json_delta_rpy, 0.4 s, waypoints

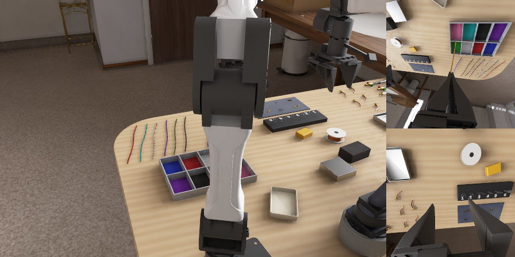R 397 -295 117, -4 5 -100, -4 100 6, 75. L 291 139 232, 33 -21 -92, 33 94 -10, 3. Camera -296 510 564, 78 -34 -52, -41 -91 -1

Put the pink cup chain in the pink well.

{"right": {"position": {"x": 0.0, "y": 0.1, "z": 0.0}}, "left": {"position": {"x": -20.7, "y": -4.6, "z": -1.0}, "rotation": {"roll": -0.9, "pitch": 0.6, "yaw": -0.1}, "grip": 0.02}}
